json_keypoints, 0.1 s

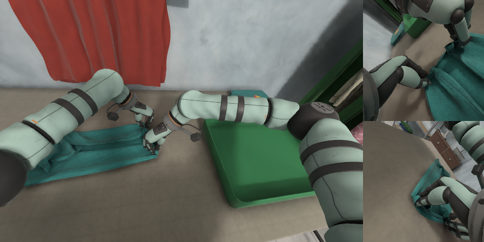R 550 -88 737, 0 5 -100, 0 100 5, 0, tips 12 31 106, 18 42 106, 4 44 107. L 664 -77 737, 0 4 -100, 0 100 4, 0, tips 12 -31 105, 17 -43 106, 2 -42 107. Base. Head -21 24. Camera 281 -34 1160, 63 -32 -70, -32 -94 13
{"right": {"points": [549.7, -94.4, 857.0, 549.9, -98.4, 736.7, 549.9, -78.5, 737.7], "thumb": [11.7, 31.2, 106.4], "index": [17.6, 42.2, 105.5], "middle": [3.8, 43.5, 106.6]}, "left": {"points": [664.7, -81.7, 857.0, 664.3, -66.9, 737.5, 664.4, -86.9, 736.7], "thumb": [12.1, -31.1, 105.1], "index": [17.3, -43.0, 105.7], "middle": [2.1, -42.0, 106.8]}, "base": [0.0, 0.0, 0.000], "head": [-0.359, 0.422]}

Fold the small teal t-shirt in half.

{"right": {"points": [549.7, -88.0, 865.8, 549.2, -95.1, 745.6, 549.2, -75.1, 746.1], "thumb": [14.1, 56.6, 97.6], "index": [16.1, 27.3, 99.6], "middle": [4.1, 34.6, 102.3]}, "left": {"points": [665.3, -77.6, 866.3, 665.4, -64.1, 746.7, 665.4, -84.1, 746.1], "thumb": [14.6, -50.0, 97.9], "index": [16.2, -31.2, 100.7], "middle": [4.2, -33.8, 102.4]}, "base": [0.0, -0.1, 0.000]}
